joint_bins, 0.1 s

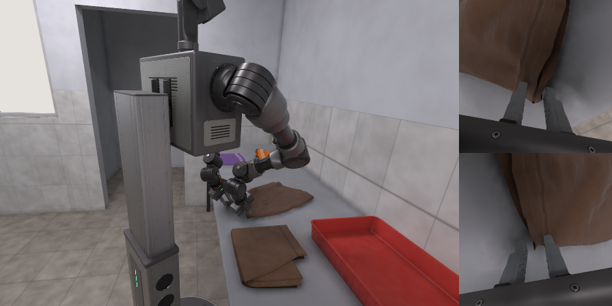R joints 56 -1 -129 96 -52 -68 -85, 347 -29 34, 50 9 -86, 86 -2 50, 25. L joints 58 15 -136 106 -18 -72 64, 350 122 33, 50 -8 -86, -86 -2 -50, 25. Torso joints 940. Base. Camera -345 -656 638, 64 71 -30, 75 -66 4

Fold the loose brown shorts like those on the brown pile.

125 129 133 130 120 128 131 58 124 132 136 131 121 127 127 58 128 128 128 128
